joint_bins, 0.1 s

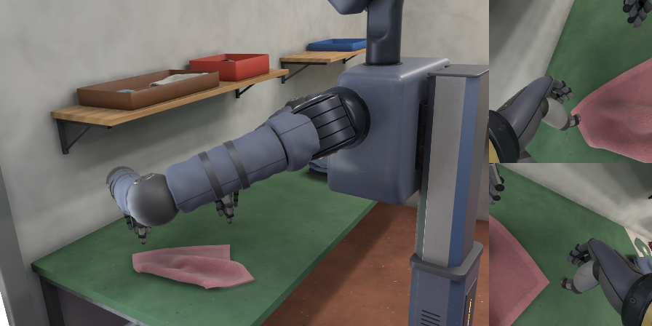R joints 75 -3 -101 92 44 -102 125, 465 80 87, 0 0 -100, 89 -46 0, 38, tips 15 20 124, 21 73 125, 4 73 125, -13 74 122, -28 76 109. L joints 61 55 -75 83 91 -45 -26, 592 272 73, -1 0 -100, -69 73 0, 38, tips 15 -20 124, 21 -73 125, 4 -73 125, -12 -74 122, -27 -76 109. Torso joints 728. Base. Camera -365 957 647, 62 -72 -32, -77 -63 -5

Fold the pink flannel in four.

119 121 131 116 121 125 128 100 128 128 128 128 128 128 128 128 128 128 128 128 128 128 128 126 124 128 121 129 130 125 102 128 128 128 128 128 128 128 128 128 128 128 128 128 128 128 128 128 128 128
